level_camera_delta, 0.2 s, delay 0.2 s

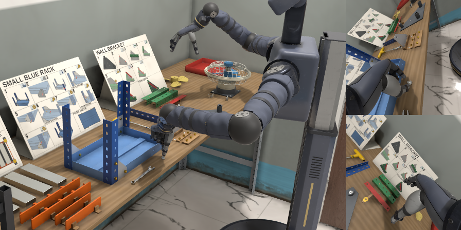R 86 578 2123, 0 100 0, -98 0 22, 96, tips 15 -12 123, 21 106 124, 4 106 125, -13 107 122, -28 104 102. L 10 799 1538, -8 100 3, 13 4 -99, 8, tips 15 -30 125, 16 -64 126, 7 -43 74, -10 -40 66, -21 -40 59. Base. Camera 1638, 2 39 92, 100 -5 0

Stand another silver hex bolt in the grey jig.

L500517501500500500501t500500500i500500500m500500500r500500500l500500500 B500500500
